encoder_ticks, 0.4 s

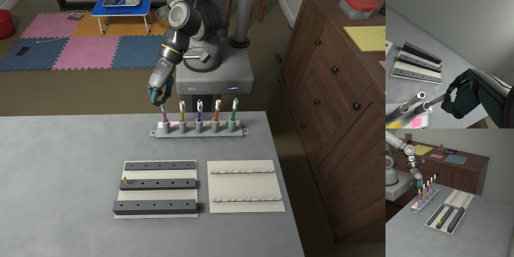R joints -46 -32 -51 141 -77 45 83, 386 -122 141, 8 -6 -99, 77 -63 10, 0, tips 14 31 90, 16 45 92, 6 38 53. Torso joints 527. Base. Camera 839 -30 602, -62 -1 -79, 0 100 -2
1524,1687,1471,3657,1177,2565,2994,0,14,31,90,16,45,92,6,38,53,527,0,0,2048

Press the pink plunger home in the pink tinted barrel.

1524,1682,1476,3653,1184,2573,2986,0,17,46,82,19,30,81,6,38,53,527,0,0,2048
